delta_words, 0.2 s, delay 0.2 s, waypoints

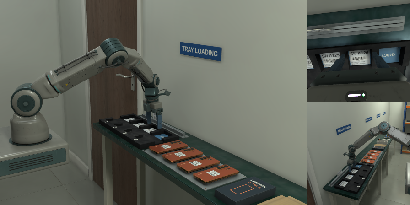R 6 572 1777, 9 100 5, 53 0 -85, 86. Base. Camera 618, 0 25 97, 100 0 0

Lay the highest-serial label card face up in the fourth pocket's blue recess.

R left 3 up 17 away 14 tipaway 4 tipright 6 open 2 B500500500
